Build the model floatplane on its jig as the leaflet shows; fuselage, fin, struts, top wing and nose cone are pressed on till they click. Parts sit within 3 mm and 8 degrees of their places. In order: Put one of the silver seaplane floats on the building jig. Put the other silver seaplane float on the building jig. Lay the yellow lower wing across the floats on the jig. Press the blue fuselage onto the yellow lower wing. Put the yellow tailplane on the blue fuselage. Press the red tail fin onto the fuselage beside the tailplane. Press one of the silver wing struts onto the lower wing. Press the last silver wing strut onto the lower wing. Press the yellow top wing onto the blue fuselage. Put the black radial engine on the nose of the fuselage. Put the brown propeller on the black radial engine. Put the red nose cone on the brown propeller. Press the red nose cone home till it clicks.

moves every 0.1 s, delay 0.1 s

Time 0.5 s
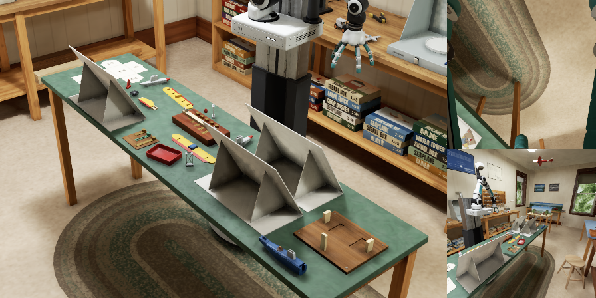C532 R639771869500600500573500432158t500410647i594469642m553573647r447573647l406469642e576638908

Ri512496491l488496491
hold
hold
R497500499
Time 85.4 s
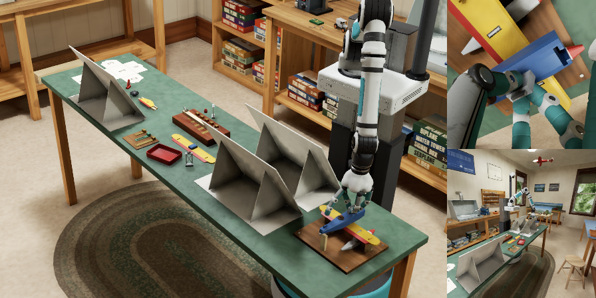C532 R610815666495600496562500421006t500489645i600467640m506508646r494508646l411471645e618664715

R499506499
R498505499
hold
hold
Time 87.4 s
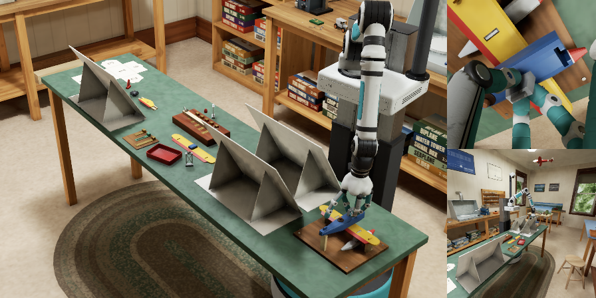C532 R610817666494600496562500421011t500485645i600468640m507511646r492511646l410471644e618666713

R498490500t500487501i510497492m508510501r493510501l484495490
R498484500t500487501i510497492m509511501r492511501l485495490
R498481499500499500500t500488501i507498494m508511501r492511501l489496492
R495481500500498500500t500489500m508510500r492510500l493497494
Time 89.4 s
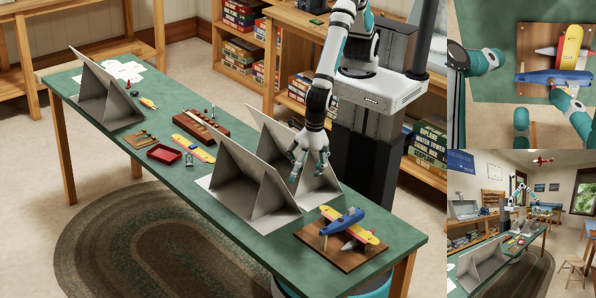C532 R570774668494600501597506475061t500462647i613463629m523531647r477531647l387463629e603647736

hold
hold
B499498500
B498494500
B497490500
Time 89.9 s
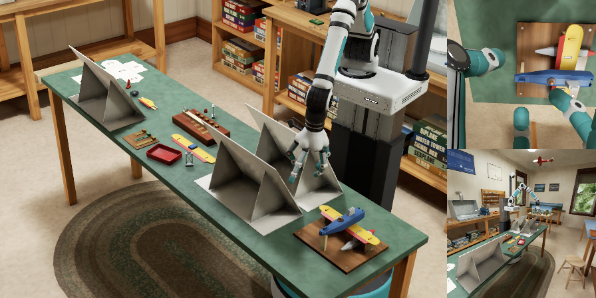C532 R570775668494600501597506475061t500462647i613463629m523531647r477531647l387463629e603647736

B496486500
B495482500
B493478500
B492475499
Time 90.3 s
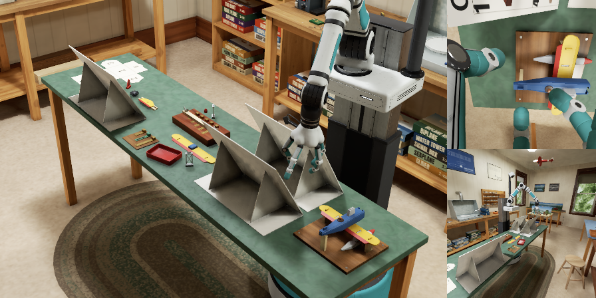C532 R566775674494600501597506475061t500462647i613463629m523531647r477531647l387463629e600647741

B491471499
B490467500
B488464500
B487461499
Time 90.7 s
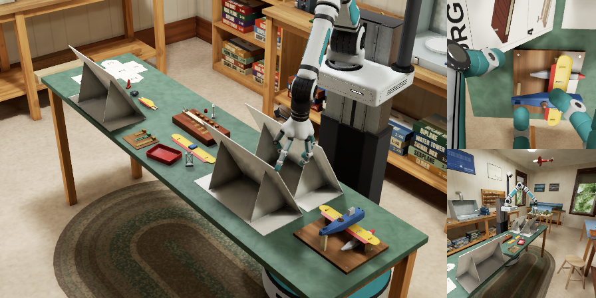C532 R559775686494600501597506475061t500462647i613463629m523531647r477531647l387463629e594647752

B487457499
B486454500
B485451500
B484448499
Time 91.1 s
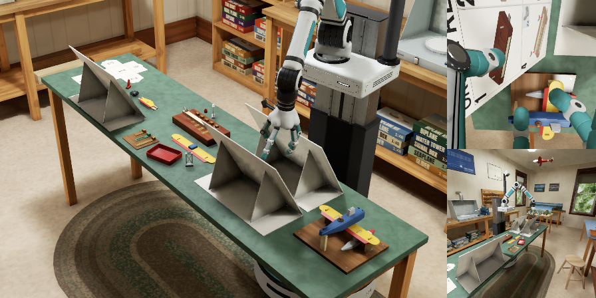C532 R549775704494600501597506475061t500462647i613463629m523531647r477531647l387463629e584647769

B483446499
B482444499
B482441500
B482439500
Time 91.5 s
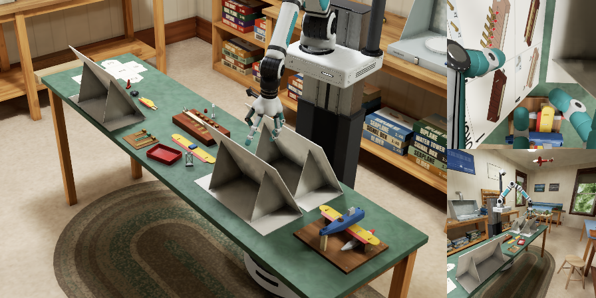C532 R536775726494600501596506474061t500462647i613463629m523531647r477531647l387463629e572647790

B481438499
B480437499
B479435499
B479434499
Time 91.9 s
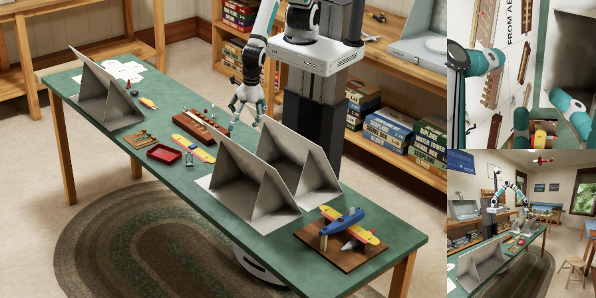C532 R522775751494600501596506474061t500462647i613463629m523531647r477531647l387463629e557647815

B479433499
B479433499
B479433499
B479433499
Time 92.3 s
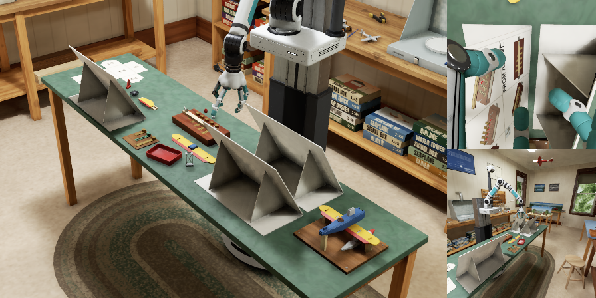C532 R506775778494600501596506474061t500462647i613463629m523531647r477531647l387463629e542647841

B480433500
B480433500
B479434499
B479435499
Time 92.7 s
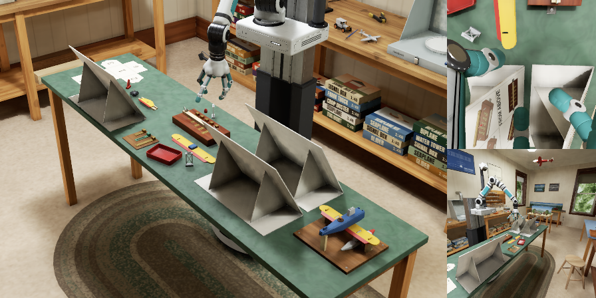C532 R491775804494600501596506474061t500462647i613463629m523531647r477531647l387463629e527647868

B480436499
B481438499
B482440499
B482442499
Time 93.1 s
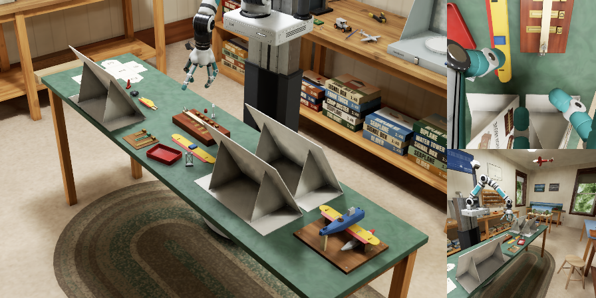C532 R476774830494600501596506473061t500462647i613463629m523531647r477531647l387463629e512647894

B482443500
B483446500
B484448499
B485451499
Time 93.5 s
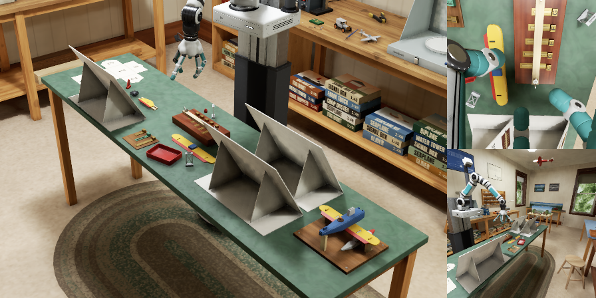C532 R463774852494600501596506473061t500462647i613463629m523531647r477531647l387463629e499647916

B486454500
B487457500
B487460499
B488464499
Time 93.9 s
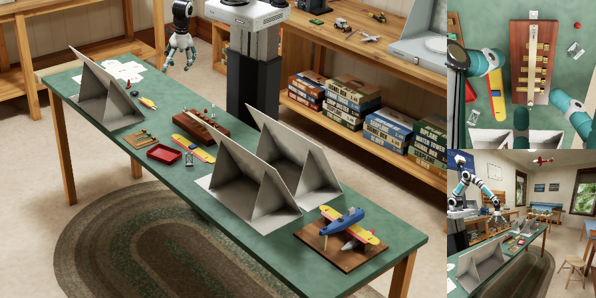C532 R453775870494600501596506473061t500462647i613463629m523531647r477531647l387463629e489647935

B490468500
B491471500
B492474499
B493478499
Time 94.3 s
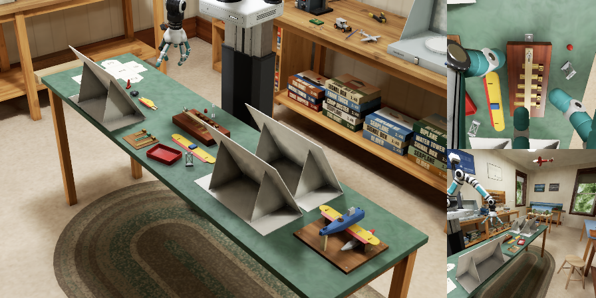C532 R446775882494600501596506473061t500462647i613463629m523531647r477531647l387463629e481647948

B495482500
B496486500
B497490500
B498495500
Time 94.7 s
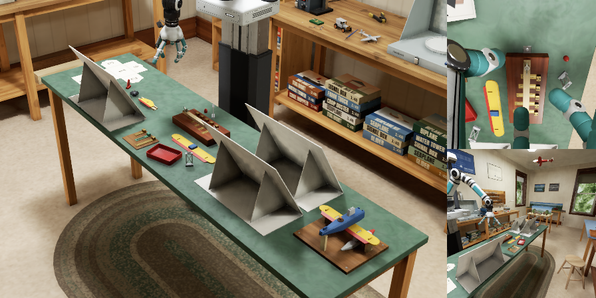C532 R442775889494600501596506473061t500462647i613463629m523531647r477531647l387463629e477647956

hold
hold
hold
hold
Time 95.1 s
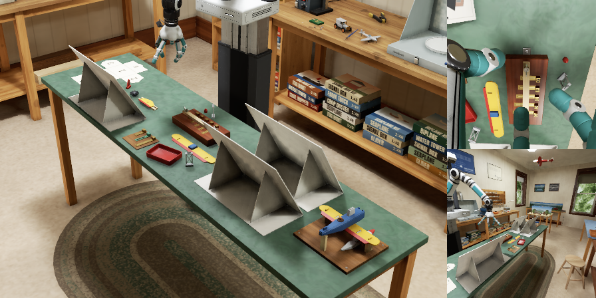C532 R442775890494600501596506473061t500462647i613463629m523531647r477531647l387463629e476647957

R493510502501496500500
R487519504501491500500
R481526506502487499500
R478529508502485499500
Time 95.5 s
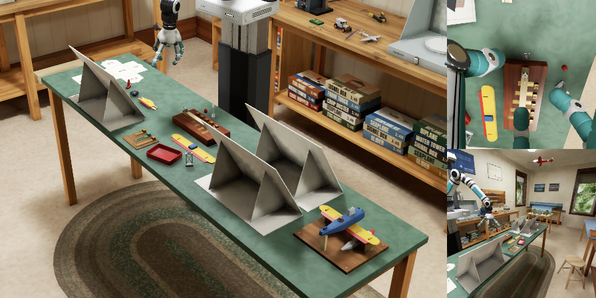C532 R438779891494600502598506482061t500462647i613463629m523531647r477531647l387463629e475649955

R477532509502484500500
R477533509502483500500
R478534508502483500500
R478534509502483500500
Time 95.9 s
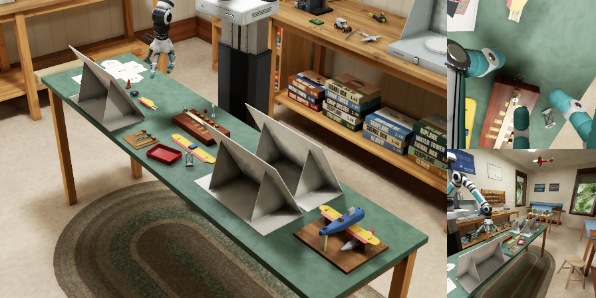C532 R429793895495600504600505507061t500462647i613463629m523531647r477531647l387463629e467656951

R478533509502483500500
R478533509502484499500
R479534509502484499500
R480534510502483499500
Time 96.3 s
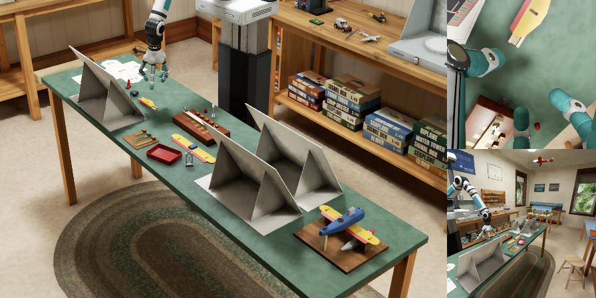C532 R420807899495600506595503532061t500462647i613463629m523531647r477531647l387463629e459665946

R483532509502483500500
R485530509502484500500
R489527508502486499500
R491524507501488499500
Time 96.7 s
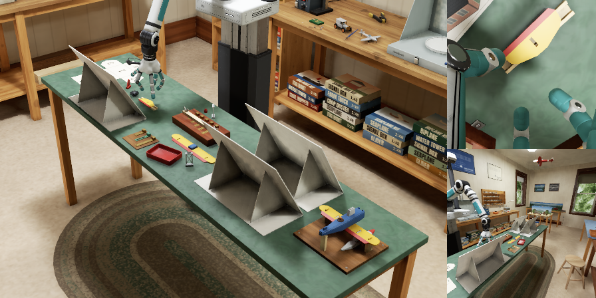C532 R413820904494600508584501555061t500462647i613463629m523531647r477531647l387463629e452675944

R494522506501493500500
R496520506500497500500
R497513504500499500500
R498505501
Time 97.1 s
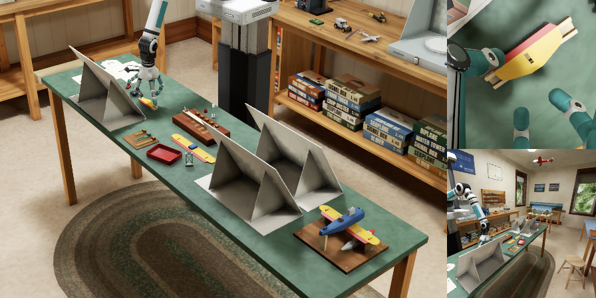C532 R411829907494599508578500562061t500462647i613463629m523531647r477531647l387463629e449682942

hold
hold
R497509503
R496517506
R495521507
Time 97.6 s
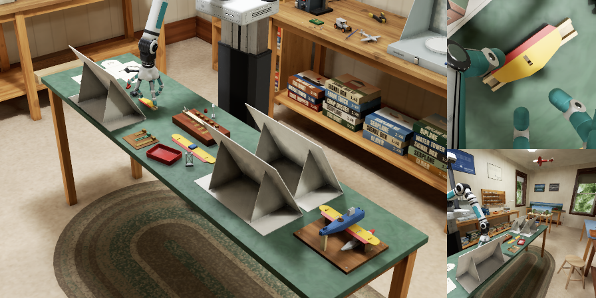C532 R411830907494599508578500562061t500462647i613463629m523531647r477531647l387463629e448683942

R496520505
R497520504
R497518502500500501500
R498514501
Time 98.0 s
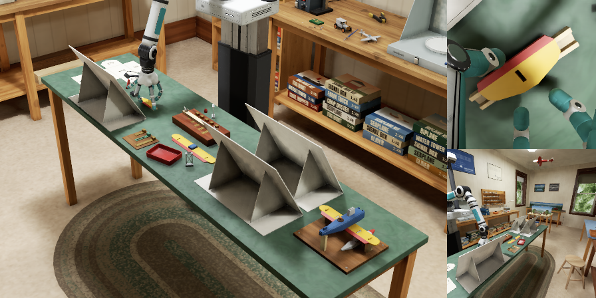C532 R410838910494599508578500562061t500462647i613463629m523531647r477531647l387463629e445689942

R499510500
R499506499
hold
hold
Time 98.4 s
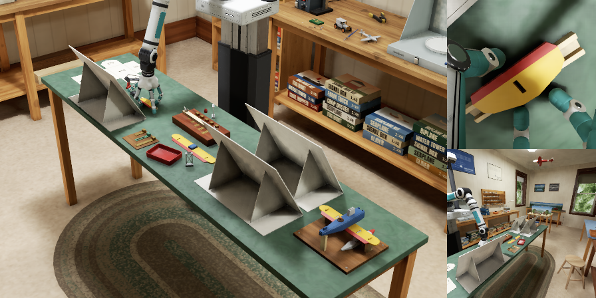C532 R410842910493599508578500562061t500462647i613463629m523531647r477531647l387463629e444692941

Rt500502500m499499500r502498500
Rt500505500m497496500r504495500
Rt500508500m495493500r505493500
Rt500510500m494491500r503495500
Rt500505500m497496500r503495500
